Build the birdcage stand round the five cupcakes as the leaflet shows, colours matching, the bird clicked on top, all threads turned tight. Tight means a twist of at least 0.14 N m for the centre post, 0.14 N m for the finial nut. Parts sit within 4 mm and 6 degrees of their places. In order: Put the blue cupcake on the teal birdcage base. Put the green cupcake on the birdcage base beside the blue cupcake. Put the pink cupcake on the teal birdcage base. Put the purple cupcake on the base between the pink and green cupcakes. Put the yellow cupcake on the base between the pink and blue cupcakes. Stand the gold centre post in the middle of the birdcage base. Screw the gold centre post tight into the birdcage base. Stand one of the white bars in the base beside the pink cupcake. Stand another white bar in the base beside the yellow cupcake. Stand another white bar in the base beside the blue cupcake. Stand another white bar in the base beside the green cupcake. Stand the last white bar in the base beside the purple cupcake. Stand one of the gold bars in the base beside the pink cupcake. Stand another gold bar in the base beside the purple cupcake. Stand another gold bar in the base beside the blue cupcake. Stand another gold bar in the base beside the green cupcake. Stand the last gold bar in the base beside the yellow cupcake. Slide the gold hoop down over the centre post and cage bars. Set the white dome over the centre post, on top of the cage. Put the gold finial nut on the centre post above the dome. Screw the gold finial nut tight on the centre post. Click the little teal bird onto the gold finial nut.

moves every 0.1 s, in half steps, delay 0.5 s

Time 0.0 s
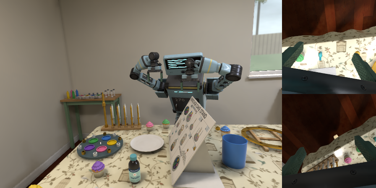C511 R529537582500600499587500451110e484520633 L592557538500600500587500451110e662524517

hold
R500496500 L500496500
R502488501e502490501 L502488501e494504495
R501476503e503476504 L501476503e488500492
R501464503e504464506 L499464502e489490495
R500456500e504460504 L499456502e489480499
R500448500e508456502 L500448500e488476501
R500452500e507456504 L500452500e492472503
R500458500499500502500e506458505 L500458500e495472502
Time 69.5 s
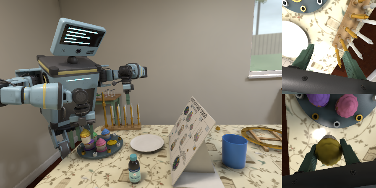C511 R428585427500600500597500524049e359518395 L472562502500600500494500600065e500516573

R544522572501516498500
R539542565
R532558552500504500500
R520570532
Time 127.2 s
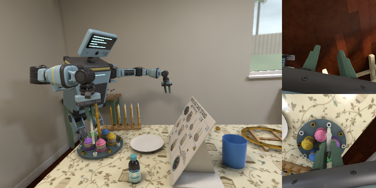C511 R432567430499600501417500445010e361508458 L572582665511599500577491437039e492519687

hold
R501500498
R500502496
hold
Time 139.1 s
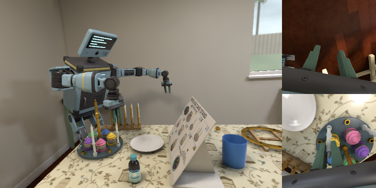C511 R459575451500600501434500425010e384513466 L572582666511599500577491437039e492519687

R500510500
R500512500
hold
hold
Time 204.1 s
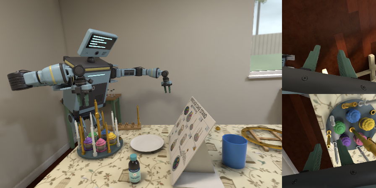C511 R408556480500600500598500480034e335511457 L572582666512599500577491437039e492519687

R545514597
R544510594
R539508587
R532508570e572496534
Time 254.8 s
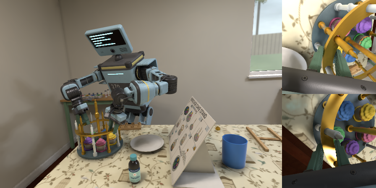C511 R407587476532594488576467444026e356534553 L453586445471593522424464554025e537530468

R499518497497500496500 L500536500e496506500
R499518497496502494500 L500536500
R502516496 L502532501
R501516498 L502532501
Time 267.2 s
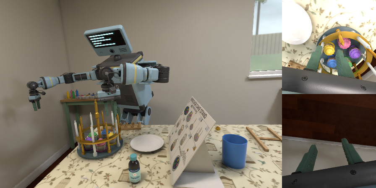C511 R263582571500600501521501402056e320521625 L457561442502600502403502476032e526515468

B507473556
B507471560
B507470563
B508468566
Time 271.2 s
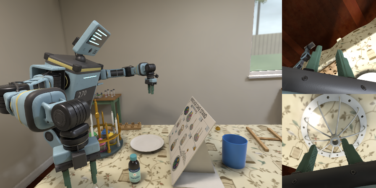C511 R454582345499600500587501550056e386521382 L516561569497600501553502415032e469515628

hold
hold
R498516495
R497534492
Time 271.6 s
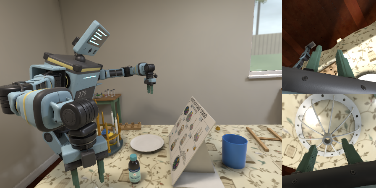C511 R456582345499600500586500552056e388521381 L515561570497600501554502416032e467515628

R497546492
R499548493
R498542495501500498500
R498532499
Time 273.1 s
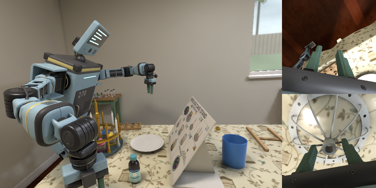C511 R456595343500600500586500552056e390526382 L515561570497600501554502416032e467515628

R500500500500500500460
R500500500500500500460
R500500500500500500462
hold
hold
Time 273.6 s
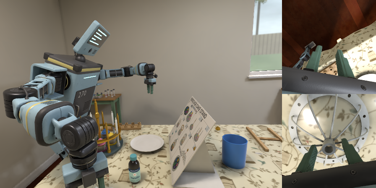C511 R456595344500600500586500552056e390526382 L515561570497600501554502416032e467515628

hold
hold
R500476500 L500506522500500500520
R500450500 L501512547
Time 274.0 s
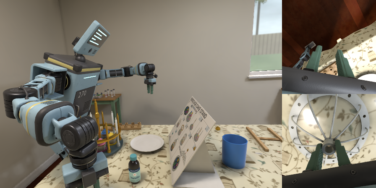C511 R456595344500600500586500552027e390526382 L515561570497600501554502416032e467515628

R500422500 L500516572
R500404500 L499522587
R500392500 L500526598
R503392504 L500526601
R511398519 L500524603e459502546
R519406539 L500524603e461498541
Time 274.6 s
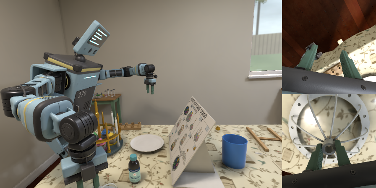C511 R456586344500600500586500552027e389523382 L515563579497600501554502416052e464516634

R527420561500498500500 L500524603
R532438579500494500500 L500526603
R536456588500494500500 L500526601
R540466594500494500500e520488505 L500526603
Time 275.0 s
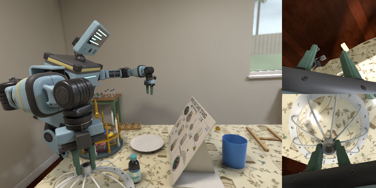C511 R456564345500600501586500551027e388517381 L515569600497600501554502416052e455518645

R541472597500494500500e528486507 L500524603
R541474597 L500526603502500501500
R541474597502496501500 L500524597
R541474597502494501500 L500522589
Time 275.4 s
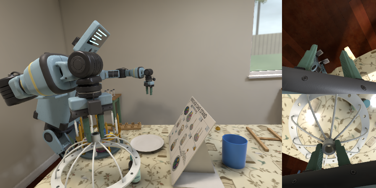C511 R462551358500600500584500554027e390514382 L516573619497600501554502416052e448519651

R541474597500494500500 L501516572
R539474596500494500500e547476522 L500512554
R539474591e548468524 L500506527
R536476583500496500500e547464526 L500502509
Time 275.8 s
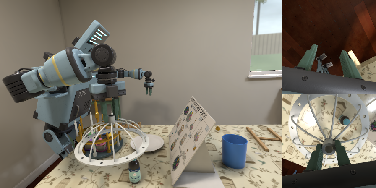C511 R472544382499600500583500556027e397511384 L516580644497600501554502416052e442520656

R528482568499496502500e537472523 Le500496500
R521482551
R511490528
R503502508
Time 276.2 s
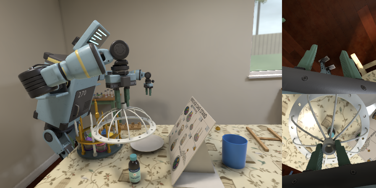C511 R479539400499600500580501559027e405509387 L516582655497600501554502416052e441521656

hold
hold
hold
B500503496
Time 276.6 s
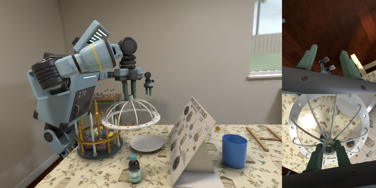C511 R485536414498600500579501561027e414503393 L516583656497600501554502416052e441520656

B499507489
B498511481
B498516474
B498520467
B498524461
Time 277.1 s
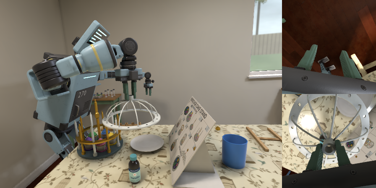C511 R485536414499600500579501561027e414503393 L516582655497600501554502416052e441520656

B497528456
B497531450
B497534446
B497536442
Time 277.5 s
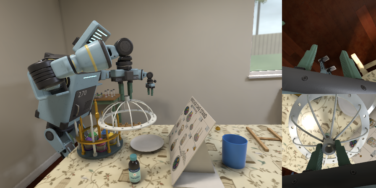C511 R478536412499600500583501556027e404503396 L524582651497600501549502413052e451520657

B497537440
B497538438
B497538438
B497538438
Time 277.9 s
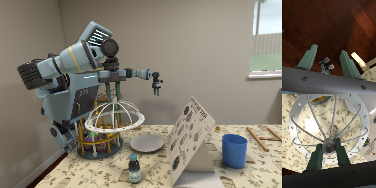C511 R462536410499600500590501544027e387503406 L541582641498600502536502407052e471520657

B497537440
B497535443
B498533446
B498531450
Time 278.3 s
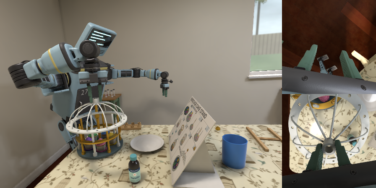C511 R445536411499600500596501529027e371503417 L559582627498600502521502402052e489520654

B497528455
B497524461
B498520467
B499516474
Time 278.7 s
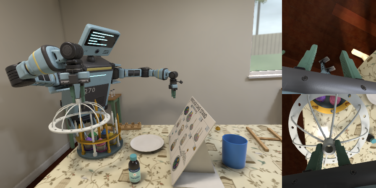C511 R425536415499600501599501511027e353503434 L576582607498600502503502400052e512520646

B499511481
B499506489
hold
hold
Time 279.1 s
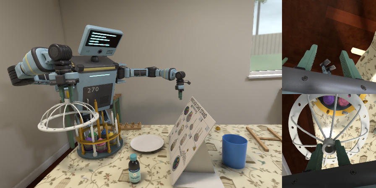C511 R411536421499600501600501497027e342503449 L587583590498600503489502401052e529520637

hold
hold
hold
hold
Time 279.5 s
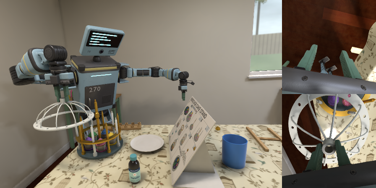C511 R404536424499600501600501491027e338503456 L591583581499600503483502401052e535520632

hold
hold
B501502498
B504506492
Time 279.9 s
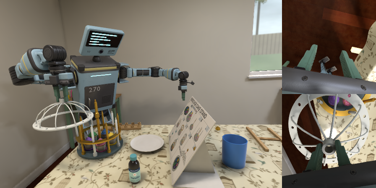C511 R404536424499600501600501491027e338503456 L590582581499600503483502401052e535520633

B507512484
B511517476
B514523470
B516527464
B519530460
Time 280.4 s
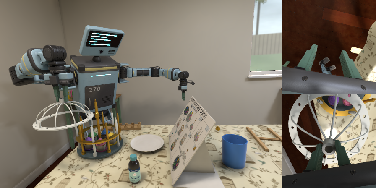C511 R404536424499600501600501491027e338503456 L591582581499600503483502401052e536520632

B521532456
B522534454
B523535451
B523535452
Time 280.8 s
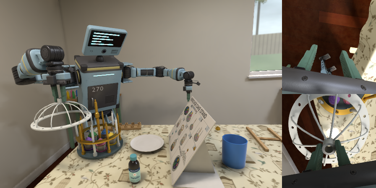C511 R401536424499600501599501483027e338503461 L599582566499600503476502403052e546520624

B522534453
B520533456
B518530460
B516526465
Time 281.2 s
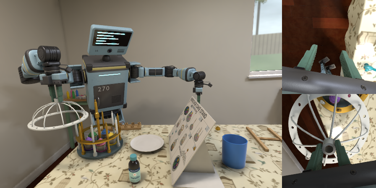C511 R396536426499600501596501470027e338503470 L612582540499600503463502407052e566520605

B514522470
B511517476
B507512484
B504506491
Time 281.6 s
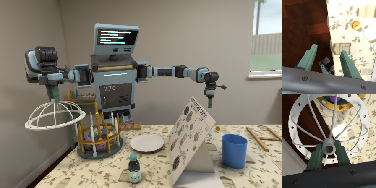C511 R392536428499600501590501457027e340503480 L621583511500600503450502413052e585520581

hold
hold
hold
hold
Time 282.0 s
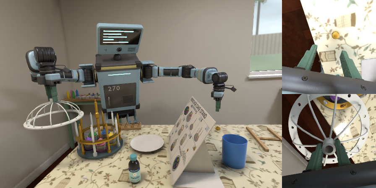C511 R389536429499600501586501450027e342503487 L624583492500600503443502418052e596520562

hold
R502474501e504478502 L500518500500492500500
R505446503e510450503 L501534498498482499500
R521420513e516432508 L501550498496476500500
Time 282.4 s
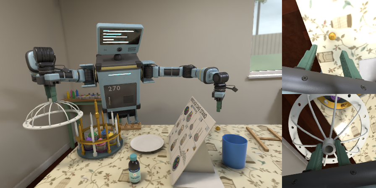C511 R388536430499600501586501449027e342503487 L624582491500600503442502418052e597520561

R537414525e521422511 L501556498496472500500
R556424540e524432510 L502554501498474499500
R572438552e525452504 L501538498498480499500
R584460560e525466499 L501520498
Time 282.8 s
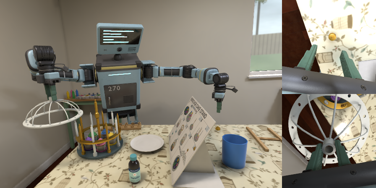C511 R388532430499600501586501449027e343502488 L624585491500600503446502416052e596520561

R589478563498498499500 L500506500498496499500
R591488564
R591494564 L500498500
R587512562
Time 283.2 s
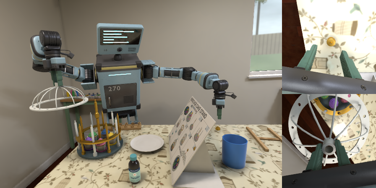C511 R397516436499600501586501449027e347487489 L624596491500600501463501407052e596524560

R579534556500500500500e530492489
R549566536e511514488
R519592516e493532487
R501600503e489542486
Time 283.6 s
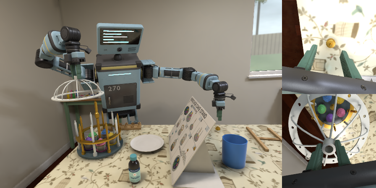C511 R419511451500600500586500449027e355480488 L624597491500600500466500406052e596524560

R498586499501500498500e487536491
R500564500
R502542501
R500516500
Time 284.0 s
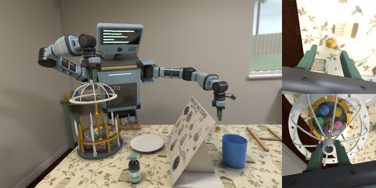C511 R431522460499600499586500449027e359480486 L624597491500600500466500406052e596524560

hold
R500498500
hold
hold
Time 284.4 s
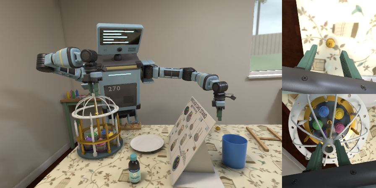C511 R430539460500600500586500449027e356488483 L624597491500600500466500406052e596525560

R501500498
R501500498499502497500
R501502498
R500502500500500500500
R500506500
R500508500
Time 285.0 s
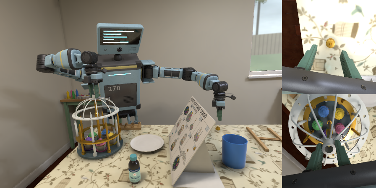C511 R430540459500600500586500449027e356489483 L624597491500600500466500406052e596525560

R500510500
R499510502
R499510502
R500510500
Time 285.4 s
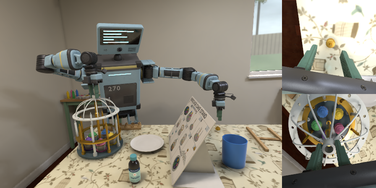C511 R431541459501600500586499449027e356490483 L624597491500600500466500406052e596525560

R500510500
R500510500
R500510500
R500510500
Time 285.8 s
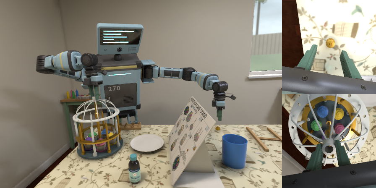C511 R431544459501600500586499449027e356491482 L624597491500600500466500406052e596525560

R500508500
R500510500
R500512500
R500514500
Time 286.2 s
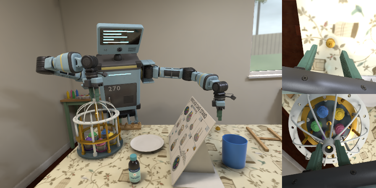C511 R431546459501600500586499449027e356492482 L624597491500600500466500406052e596525560

R498496499
hold
hold
hold
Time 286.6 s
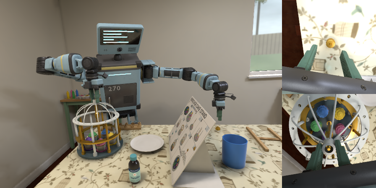C511 R431548459500600499586500449027e356493482 L624597491500600500466500406052e596525560

hold
hold
R498488499
R498478499
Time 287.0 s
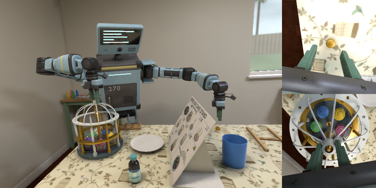C511 R431548459501600500586499449027e356493482 L624597491500600500466500406052e596525560

R498474499501502498500
R498478499504502497500
R501482498504504496500
R501484498504504496500
R500490500
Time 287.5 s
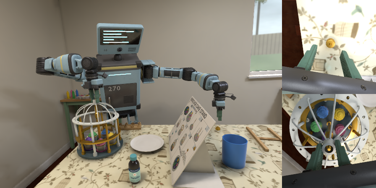C511 R431547459501600500586499449027e356493482 L624597491500600500466500406052e596525560

R499496502501500498500
hold
R500498500
hold
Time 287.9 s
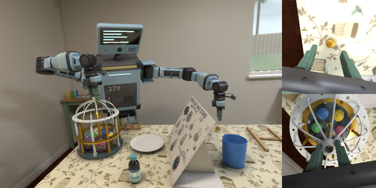C511 R430543459504600503585498447027e355492482 L624597491500600500466500406052e596525560

R499502502503500499500
R499508502504500497500
R499510502
R499510502501500498500
R500510500
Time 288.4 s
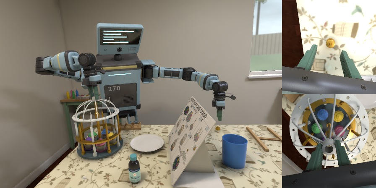C511 R430543459505600504585498447027e354493483 L624597491500600500466500406052e596525560

R498512499
R498510499
R497506501500496500500
R500498500500498500500
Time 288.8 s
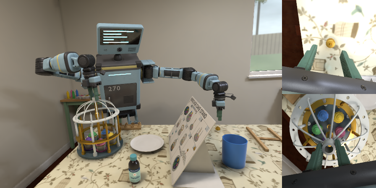C511 R430544459507600505585497447027e354494483 L624597491500600500466500406052e596525560

hold
R498496499500500500500
hold
hold
